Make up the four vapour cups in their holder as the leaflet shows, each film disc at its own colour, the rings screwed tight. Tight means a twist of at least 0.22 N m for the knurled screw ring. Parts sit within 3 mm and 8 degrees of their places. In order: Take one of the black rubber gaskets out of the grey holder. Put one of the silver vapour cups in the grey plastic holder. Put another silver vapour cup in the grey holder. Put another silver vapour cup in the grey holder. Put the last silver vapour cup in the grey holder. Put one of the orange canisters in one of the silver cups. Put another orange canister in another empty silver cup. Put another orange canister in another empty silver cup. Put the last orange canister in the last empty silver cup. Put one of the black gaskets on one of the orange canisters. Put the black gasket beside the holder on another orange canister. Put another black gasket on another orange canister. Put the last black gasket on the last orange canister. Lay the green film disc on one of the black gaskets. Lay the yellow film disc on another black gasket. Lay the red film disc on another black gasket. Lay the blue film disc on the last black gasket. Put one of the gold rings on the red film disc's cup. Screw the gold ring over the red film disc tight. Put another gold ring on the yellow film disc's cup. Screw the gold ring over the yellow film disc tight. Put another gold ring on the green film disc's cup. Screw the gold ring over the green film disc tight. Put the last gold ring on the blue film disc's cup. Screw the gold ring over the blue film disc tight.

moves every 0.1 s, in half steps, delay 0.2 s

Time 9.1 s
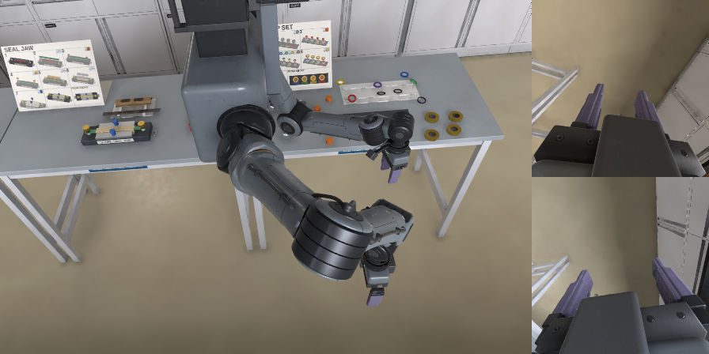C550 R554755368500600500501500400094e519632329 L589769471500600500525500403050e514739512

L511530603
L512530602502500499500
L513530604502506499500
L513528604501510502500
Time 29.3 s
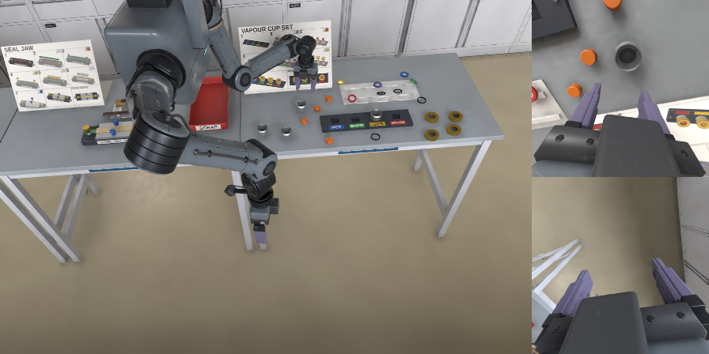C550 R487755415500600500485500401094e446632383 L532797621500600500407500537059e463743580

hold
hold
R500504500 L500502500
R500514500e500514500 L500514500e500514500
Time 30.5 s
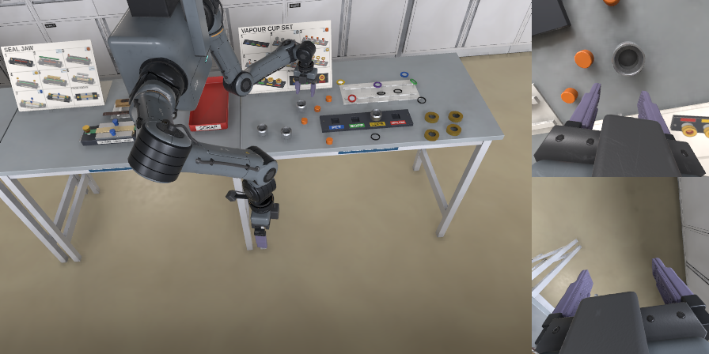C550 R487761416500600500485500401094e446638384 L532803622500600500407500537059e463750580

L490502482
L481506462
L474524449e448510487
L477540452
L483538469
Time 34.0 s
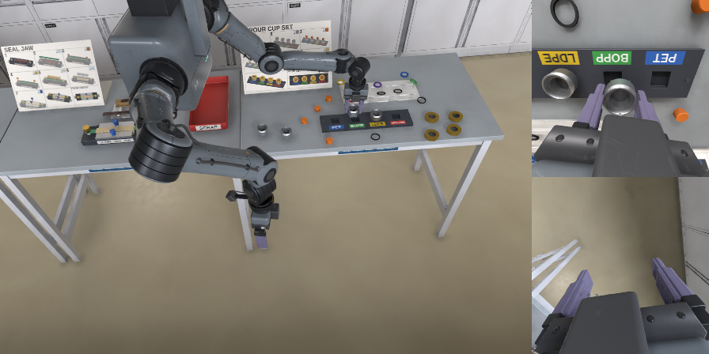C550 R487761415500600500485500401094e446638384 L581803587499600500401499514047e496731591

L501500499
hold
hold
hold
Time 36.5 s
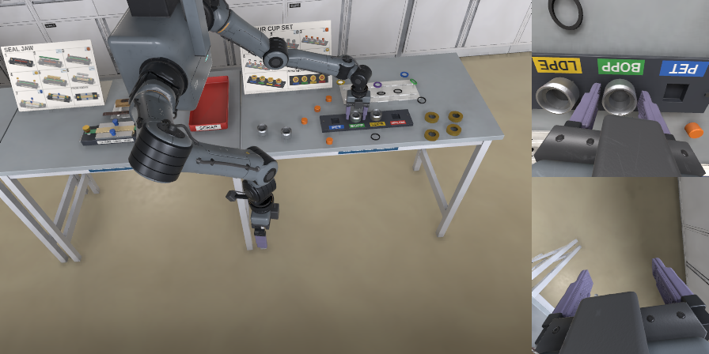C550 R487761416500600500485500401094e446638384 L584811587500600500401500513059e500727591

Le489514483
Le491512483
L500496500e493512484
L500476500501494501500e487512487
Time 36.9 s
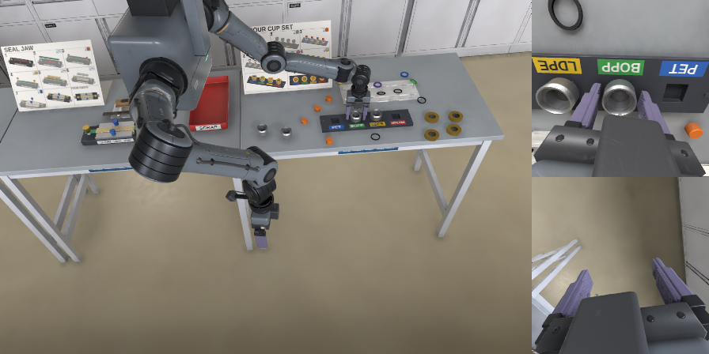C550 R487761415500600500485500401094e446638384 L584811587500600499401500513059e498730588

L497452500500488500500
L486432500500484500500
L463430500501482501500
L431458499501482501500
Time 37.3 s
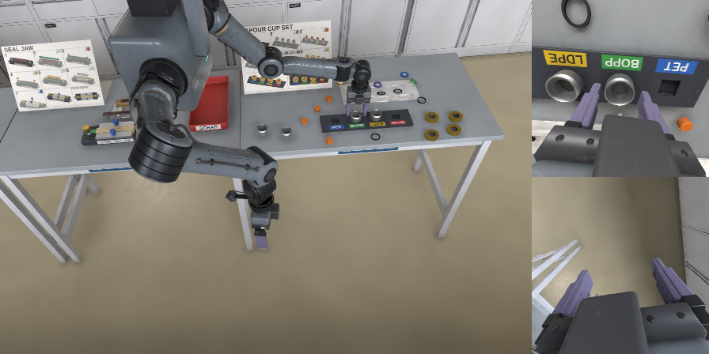C550 R487761416500600500485500401094e446638384 L583804587500600499400500507059e495733585

L402488499500480500500
L388502499499480501500
L391502499500480503500
L394502499501480501500
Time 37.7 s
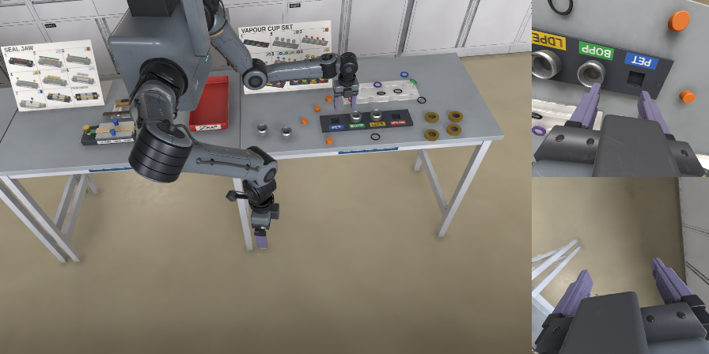C550 R487761415500600500485500401094e446638384 L567796586500600499400500492059e479743583

L391502499501480501500
L390502500501482501500
L393502500499482501500
L394502499499480501500
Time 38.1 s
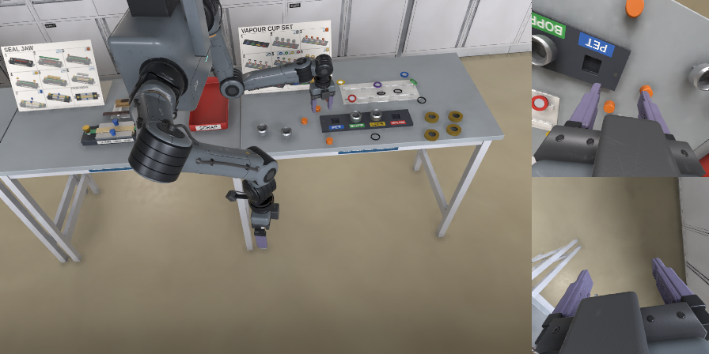C550 R487761416500600500485500401094e446638384 L543796586500600500403500477059e456751581

L393502497501480501500e393496506
L391500499501480501500e393488509
L393500500499480501500e393480503
L394502499499482501500e393472500
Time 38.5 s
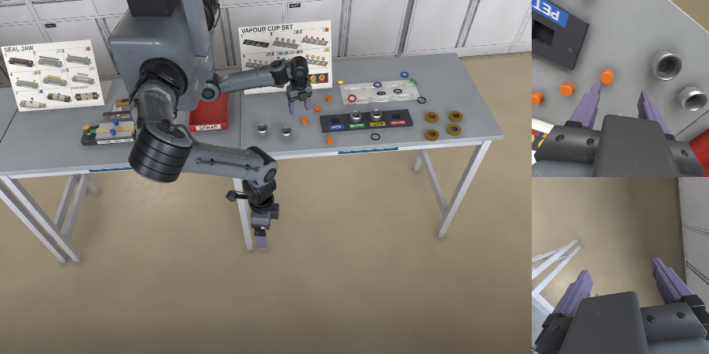C550 R487761415500600500485500401094e446638384 L519796585500600500407500463059e433752580

L394502499500482500500e393464506
L394504499501480501500
L395510500501480501500
L402516499500482500500
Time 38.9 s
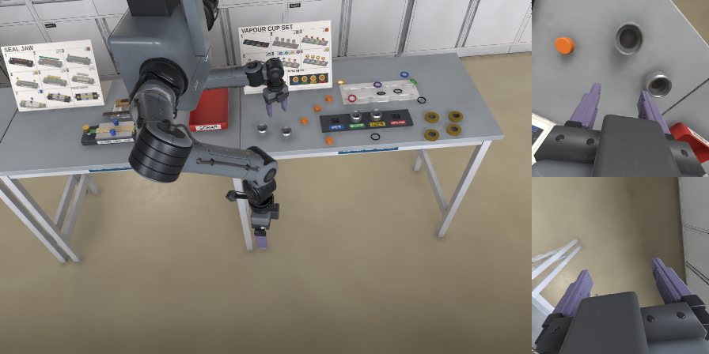C550 R487761415500600500485500401094e446638384 L496796585500600500413500450059e408746580

L414522499499482501500
L442526499499484501500
L470526499500488500500
L489516500
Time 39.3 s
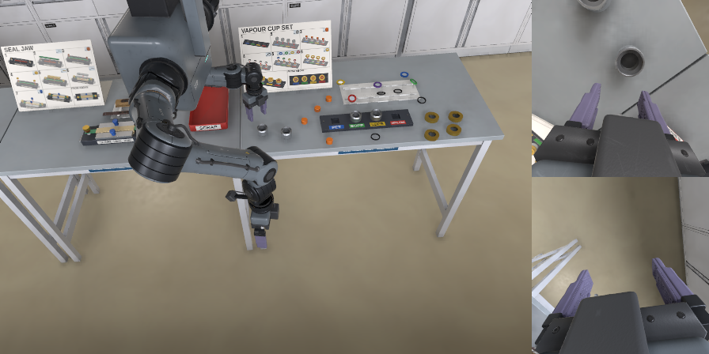C550 R487761416500600500485500401094e446638384 L475801584499600500422499437059e386733578

L497504500500498500500
L500500500
hold
L501500499
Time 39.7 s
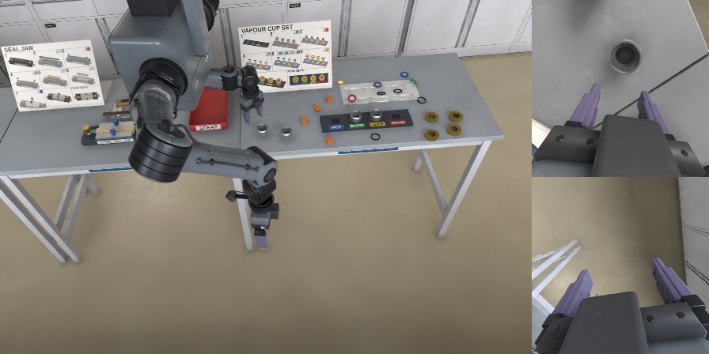C550 R487761416500600500485500401094e446638384 L473803584500600500424500435059e385731578

L510502490
L521504479
L531510469
L535520462
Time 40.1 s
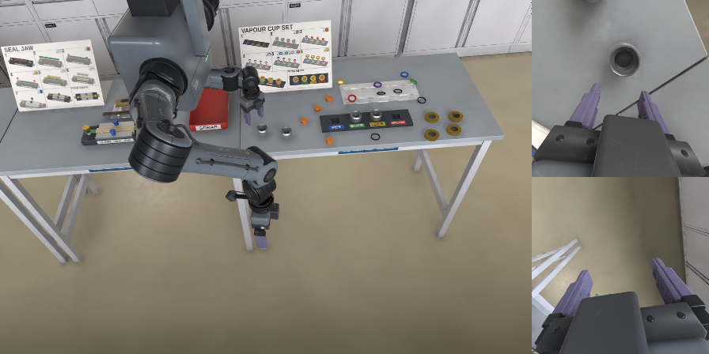C550 R487761416500600500485500401094e446638384 L475803582500600500424500435059e386733582

L530530467
L520534477
L508530489
L501518496
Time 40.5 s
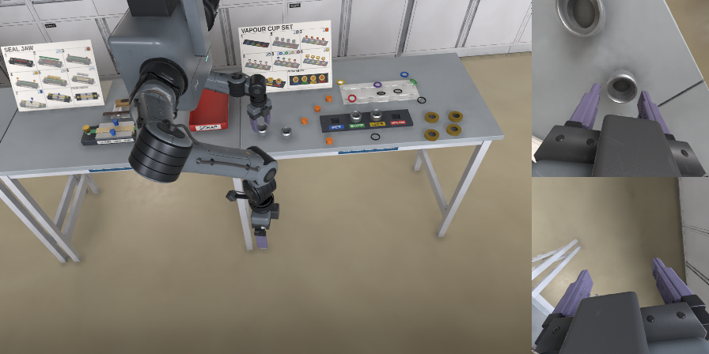C550 R487761416500600500485500401094e446638384 L481808576500600500424500435059e393737589

L500508500
L500502500
hold
hold
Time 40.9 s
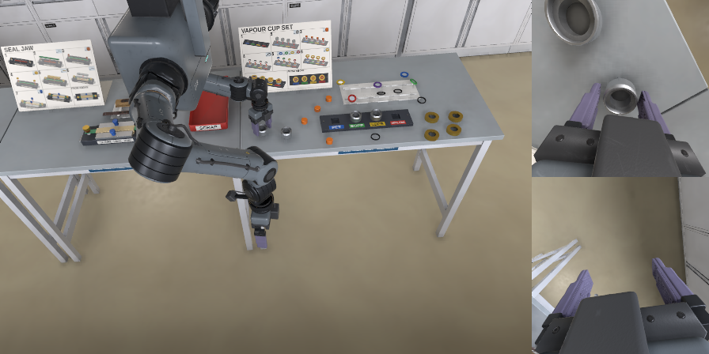C550 R487761416500600500485500401094e446638384 L482812575500600500424499435059e395739588

L500500500500500500483
hold
hold
hold
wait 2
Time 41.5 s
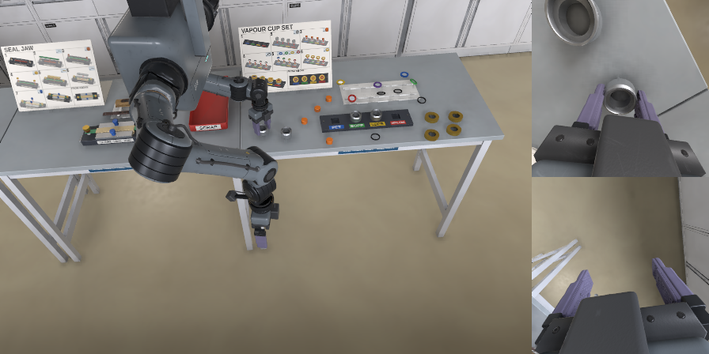C550 R487761416500600500485500401094e446638384 L482812575500600500424499435048e395739588

L500496500500500500492
L503476500500502500500
L516454501500504500500
L542440506500506500500
L571440508500508500500
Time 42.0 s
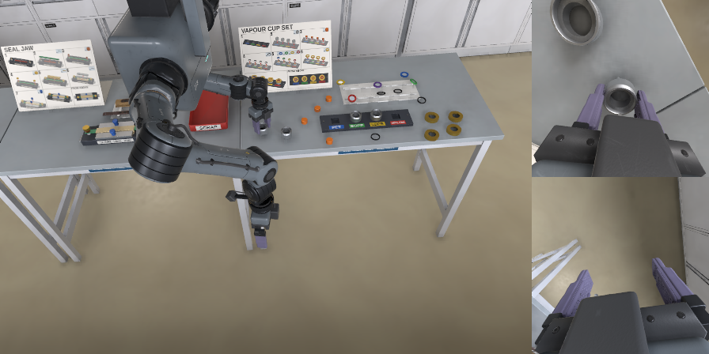C550 R487761416500600500485500401094e446638384 L483807575500600500423500436048e395739589

L592460510500508500500
L603480512500506500500
L606492515500506500500
L606498515500508500500
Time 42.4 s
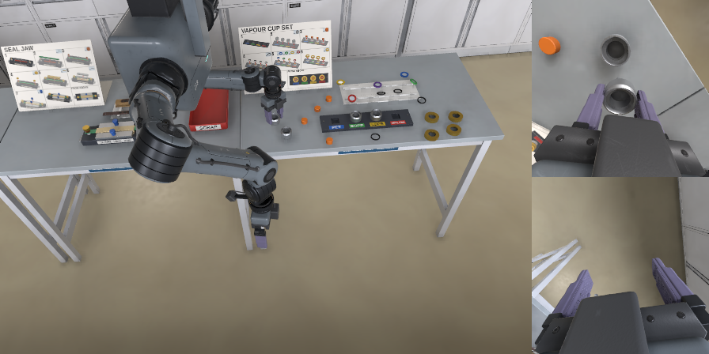C550 R487761416500600500485500401094e446638384 L499798577500600500420499440048e406745586

L606500512501508499500
L606500512501508499500
L606500515500508500500
L606500515500506500500
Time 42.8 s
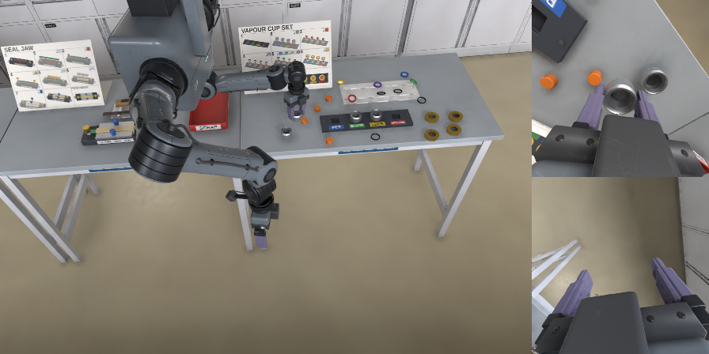C550 R487761416500600500485500401094e446638384 L522798580499600500417499444048e430752583

L606502512501506499500
L603506512500508497500
L596514511499508499500
L582522511500506500500
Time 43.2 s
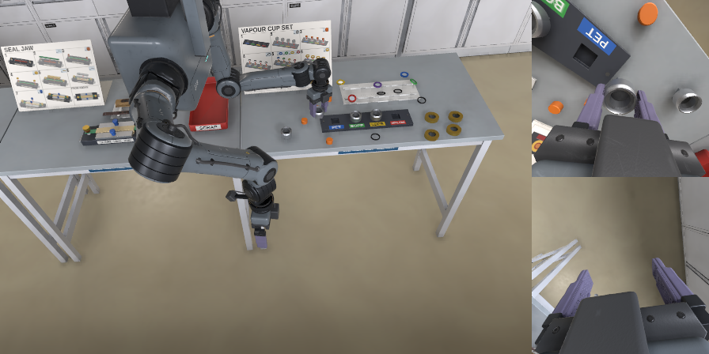C550 R487761416500600500485500401094e446638384 L545798584499600500414499449048e453752582

L557526508501506499500
L530526504
L510516501
hold
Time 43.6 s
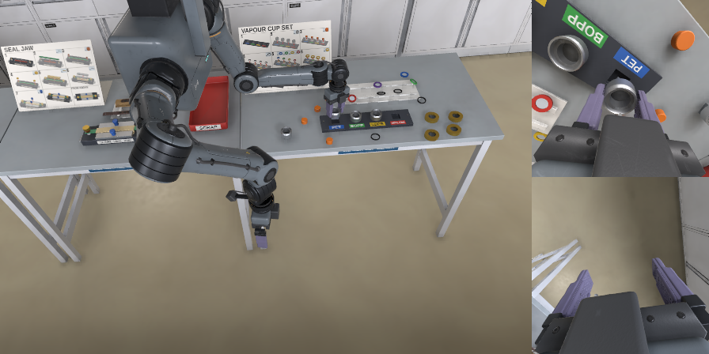C550 R487761416500600500485500401094e446638384 L561803586499600500412499453048e470747582

hold
hold
L499510499
L500520497
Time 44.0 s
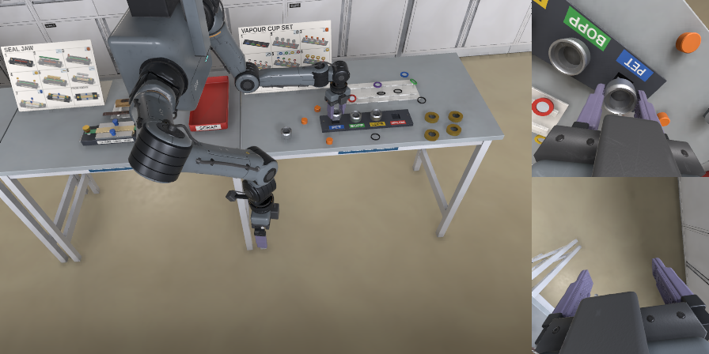C550 R487761416500600500485500401094e446638384 L562804586499600500411499453048e472747583

L499526499
L500526500
L501518501
L501508501
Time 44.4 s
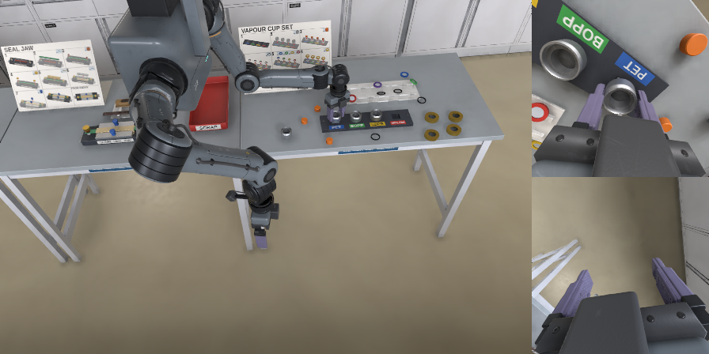C550 R487761416500600500485500401094e446638384 L562809586499600500411499453048e472747582

L500504500
hold
hold
L500500500
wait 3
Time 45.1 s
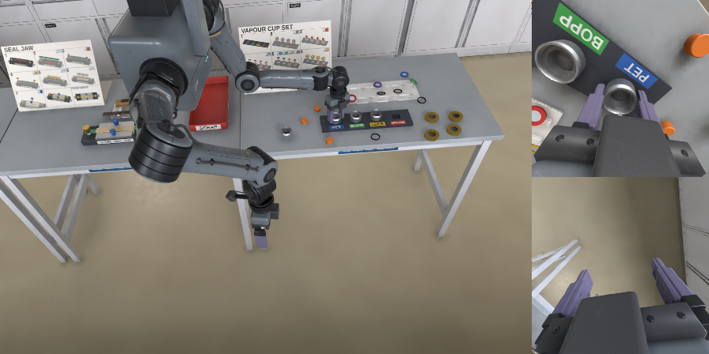C550 R487761416500600500485500401094e446638384 L562811586499600500411499453048e472747582

L500500500500500500514
L500500500500500500511
hold
hold
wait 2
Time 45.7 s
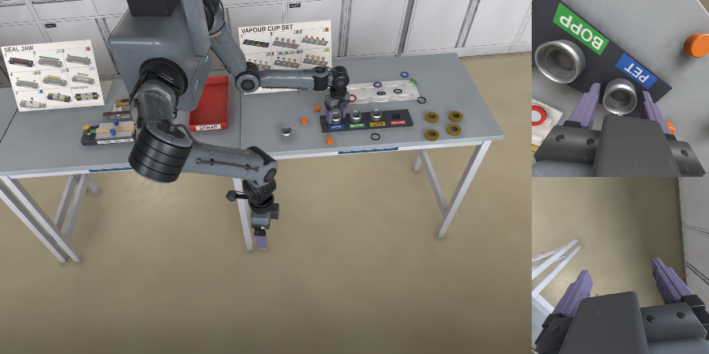C550 R487761416500600500485500401094e446638384 L562811586499600500411499453062e472747582

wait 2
L500480500
L497458500
L483440497
L462432496
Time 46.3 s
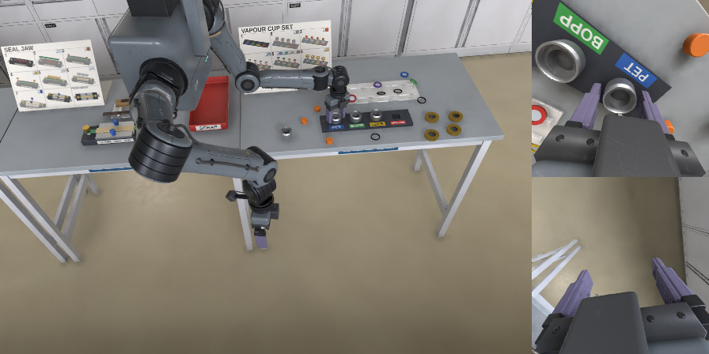C550 R487761416500600500485500401094e446638384 L562809586499600500411499453059e472747583

L431454493
L409484492
L397500490
L397502490
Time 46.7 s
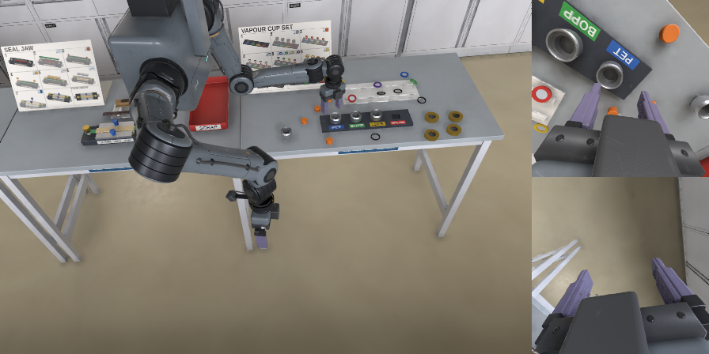C550 R487761416500600500485500401094e446638384 L551796585500600500411500453059e458751582

L398502492
L398504492
L398506492
L401510489
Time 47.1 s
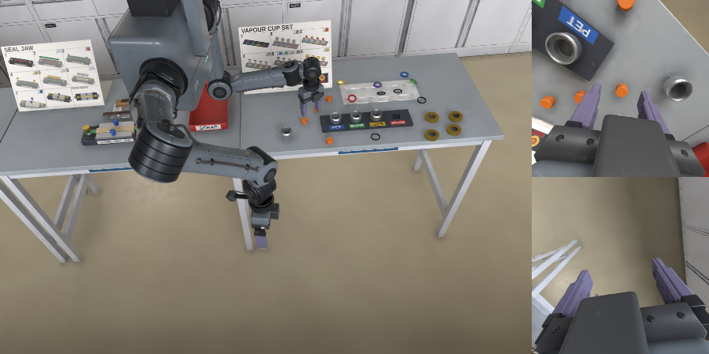C550 R487761416500600500485500401094e446638384 L531796583500600500411500454059e442753581

L408516490
L419522493
L443526495
L469526497
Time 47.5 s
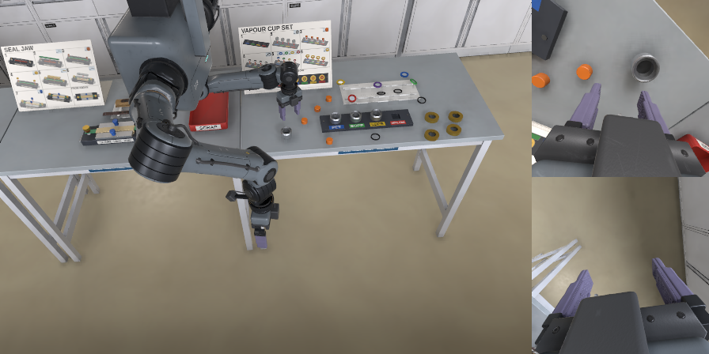C550 R487761416500600500485500401094e446638384 L510798580500600500411500453059e420750581

L490516499
hold
hold
L500500500
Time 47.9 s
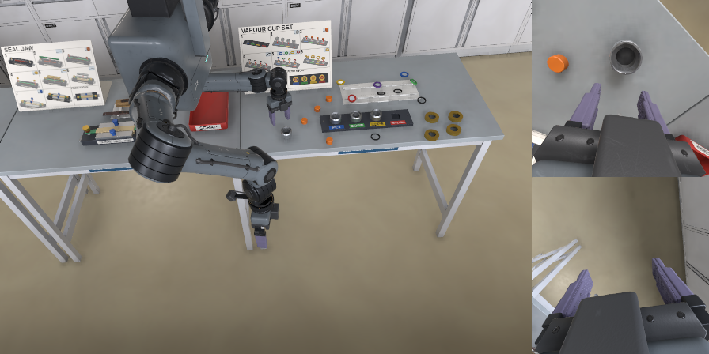C550 R487761416500600500485500401094e446638384 L502803579500600500412500453059e411747581

L500500497
L510502482
L520506463
L527522453
L527538453
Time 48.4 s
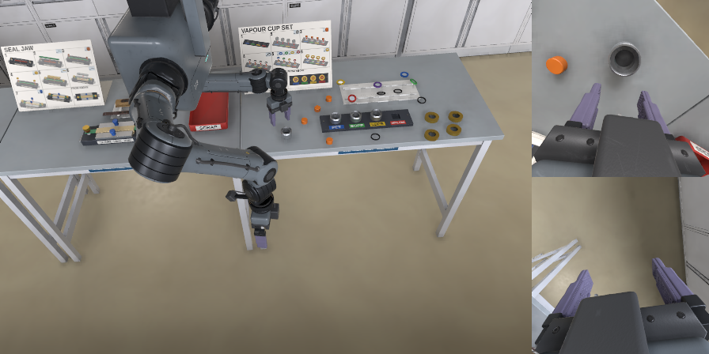C550 R487761416500600500485500401094e446638384 L502803578499600500411499454059e412748582

L517538469
L507528487
L501514496
hold
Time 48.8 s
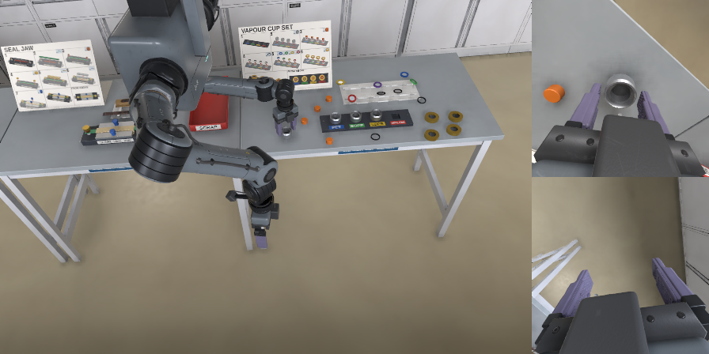C550 R487761415500600500485500401094e446638384 L507810569499600500411499454059e419750585

L500500500
hold
hold
hold
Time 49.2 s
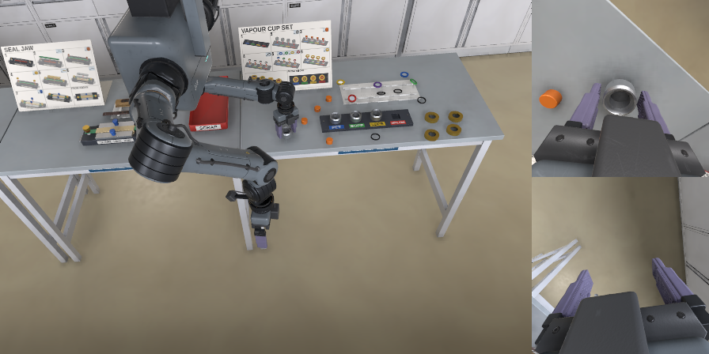C550 R487761416500600500485500401094e446638384 L508812568499600500411499453059e419750585

L500500500500502500483
hold
hold
hold
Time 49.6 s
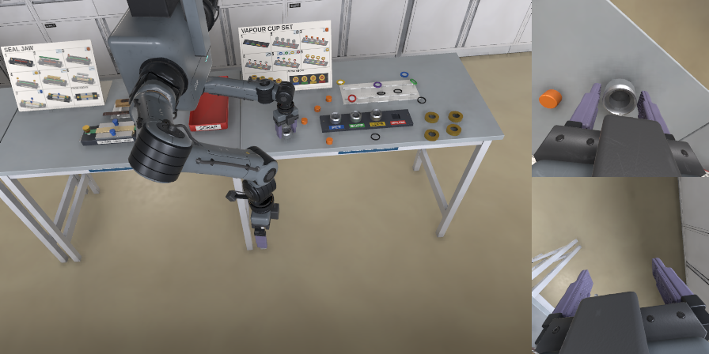C550 R487761416500600500485500401094e446638384 L508812568499600500411499454059e419750585

hold
hold
L504488501
L509468506500502500492
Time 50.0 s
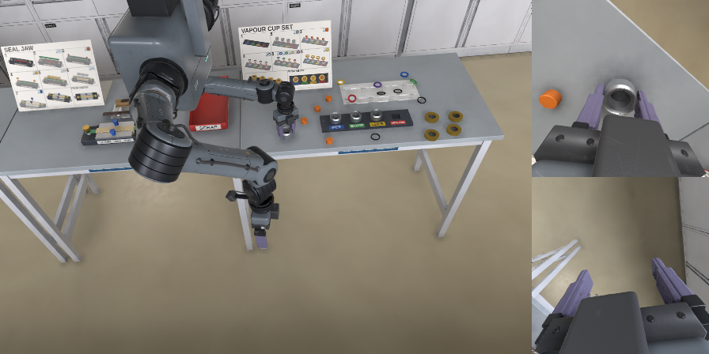C550 R487761416500600500485500401094e446638384 L508812568499600500411499454048e419750585

L527452515500504500500
L552446532500506500500
L574452545500508500500
L585466553500508500500
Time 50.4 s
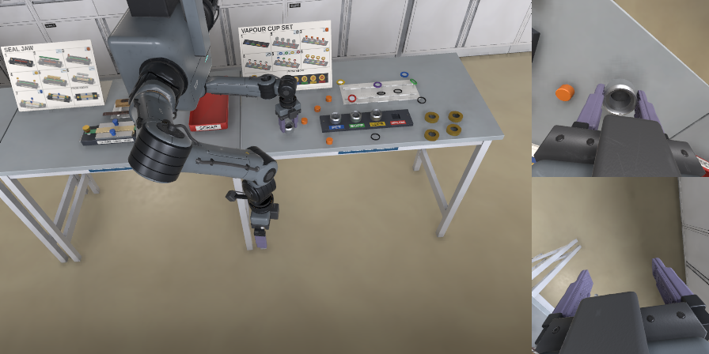C550 R487761416500600500485500401094e446638384 L511804571499600500410499456048e421750584

L588482556500508500500
L589492558500508500500
L591496556501508499500
L589496558501508499500
